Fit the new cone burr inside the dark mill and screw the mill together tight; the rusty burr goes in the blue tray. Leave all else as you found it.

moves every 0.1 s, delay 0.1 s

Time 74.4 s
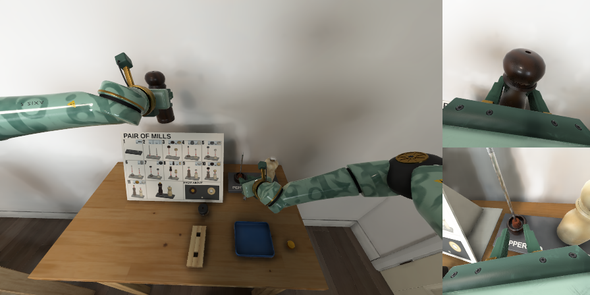C540 R523633353472557577594500534030e593557294 L450545370501526597600500499045e384530284

R491506521
R493505519
R495505513
R497506507
R499504503
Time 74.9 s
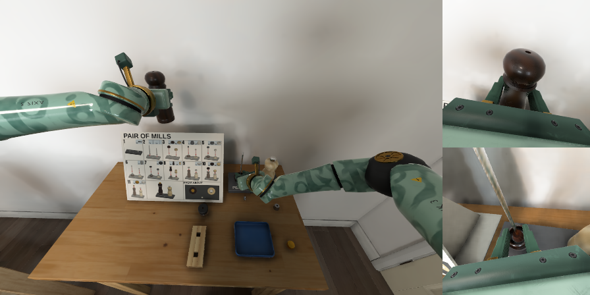C540 R519637363472557577594500534027e586560296 L450545370501526596600500499045e384530284

hold
hold
hold
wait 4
R501499500500500500485
hold
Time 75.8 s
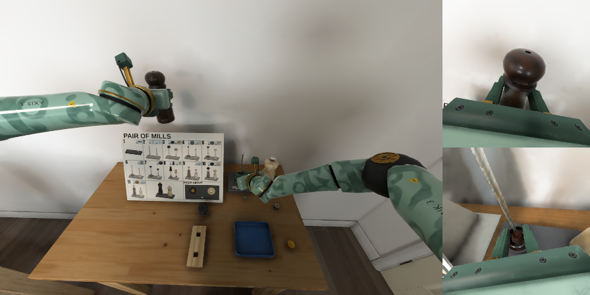C540 R519638363472557577594500534022e585560297 L450545370501526596600500499045e384530284

hold
hold
R500491499500500500493
R500476499500500500504
R500463500
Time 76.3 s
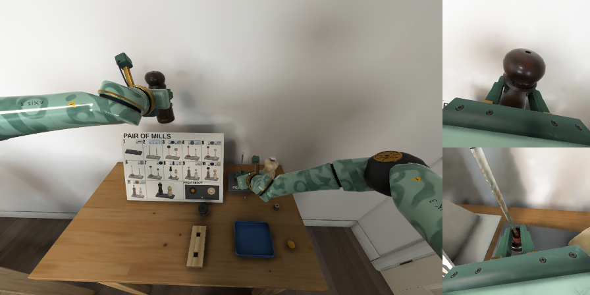C540 R519635363472557577594501534018e586559297 L450545370501526596600500499045e384530284

R499456500e507464502
R500453500e506462501
R500451500e506462499
R499452500e506462497
R499452500e503462496
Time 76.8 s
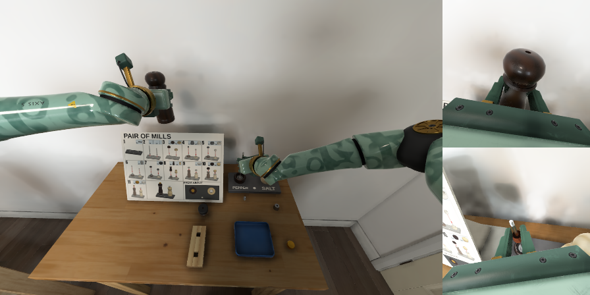C540 R519611363472557577594500534018e590542297 L450545370501526596600500499045e384530284

R500453500
R500455500
R500463498500501500500
R500475495
R501491488499502499500
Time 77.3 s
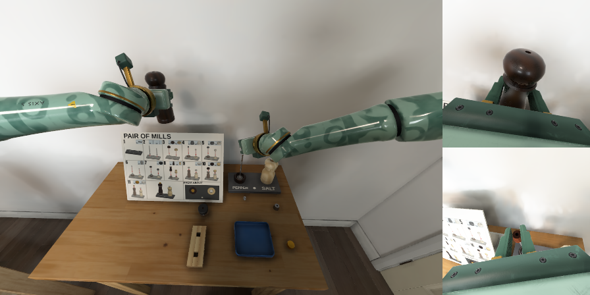C540 R519590363472558577594500534018e591523294 L450545370501526597600500499045e384530284

R503505481498504499500
R505520470496506500500
R506532459494508500500
R506538451494509499500e504529505
R506541447493509498500e499533507
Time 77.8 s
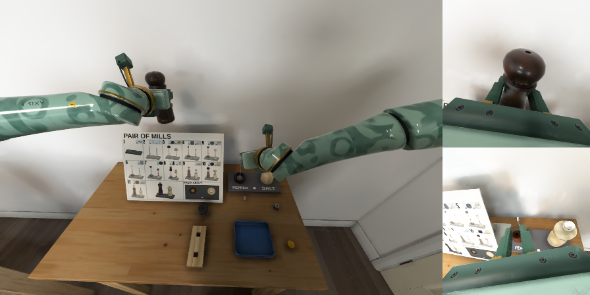C540 R522598348480563575597502524018e593525293 L450545370501526596600500499045e384530284

R507541446493510499500
R507542446493510499500
R507541446493510498500
R507541446493510498500e488545504
R506536452494509499500e493550498
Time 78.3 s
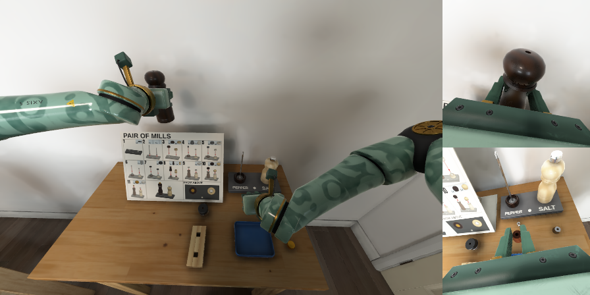C540 R525620319495573569600501506018e590542297 L450544370501526596600500499045e384530284

R505529462495507499500e495540496
R503518476
R501507489499502500500
hold
R500500500
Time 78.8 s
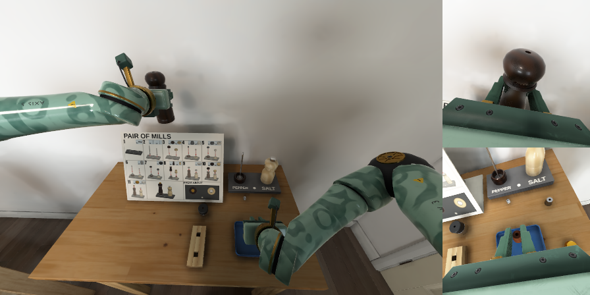C540 R527631306502576564600500497018e587559296 L450545370501526596600500499045e384530284

hold
R500507499
R500519499
R500526499500499500500e502523492
R500526499e504525490
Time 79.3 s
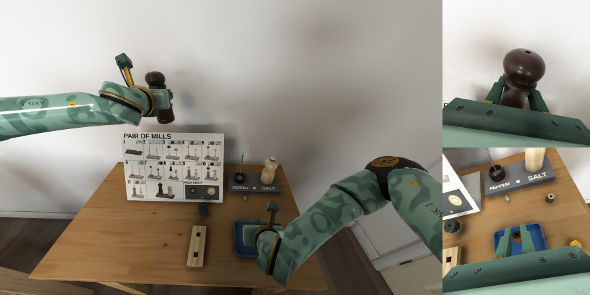C540 R527636306502577564600500497018e586562296 L450545370501526596600500499045e384530284

R501521499e503519492
R501514499e502513494
R500507499e502509495
hold
R500500500
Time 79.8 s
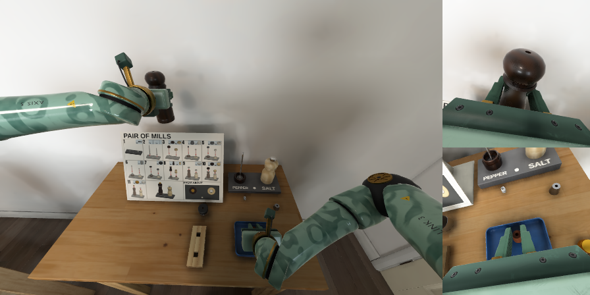C540 R527644306501577564600500498018e588571292 L450545370501526597600500499045e384530284

hold
hold
R500500500500500500520
hold
hold
R500499499
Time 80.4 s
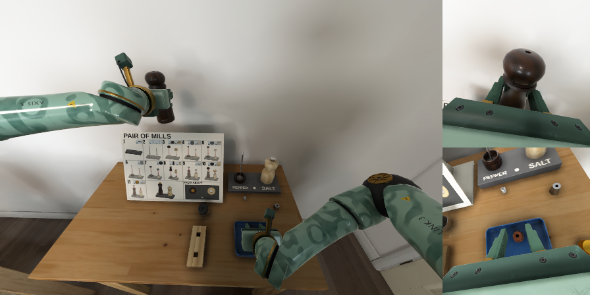C540 R527645306501577564600500498038e588571292 L450545370501526596600500499045e384530284

R500492496
R500480492
R501475490
R504477492501500500500
R510485499502497500500
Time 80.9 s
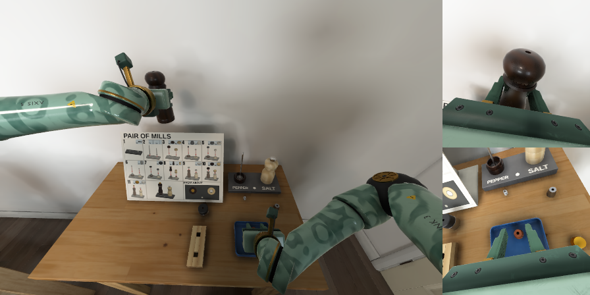C540 R527638303501577564600500498038e590570292 L450545370501526597600500499045e384530284

R517495506504494500500
R528503514507490501500e539486481
R539507520509486502500e557486463
R546508524510483502500e563486449
R549509525511481502500e559486441
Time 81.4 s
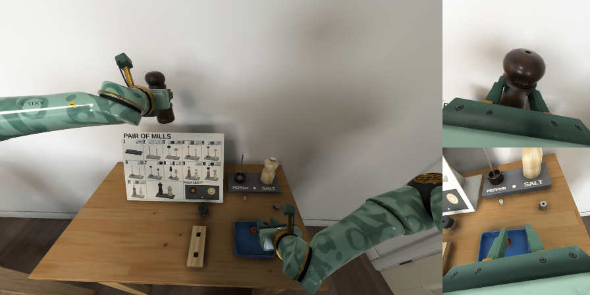C540 R539636308491570570599501512038e606563283 L450545370501526596600500499045e385530284

R545508521510482502500e544491444
R536506516508486501500e529496455
R524504510506491501500e516499471
R511502504e507500487
hold
